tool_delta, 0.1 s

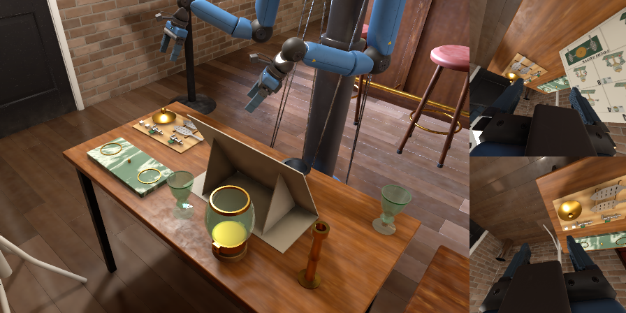R -272 549 1468, -38 91 -13, 62 15 -77, 74. L 65 572 1098, -56 83 5, -11 -1 -99, 94. Base. Camera 1551, 1 59 80, 100 -2 0

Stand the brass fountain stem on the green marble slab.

R489509503499501482500 L500500500
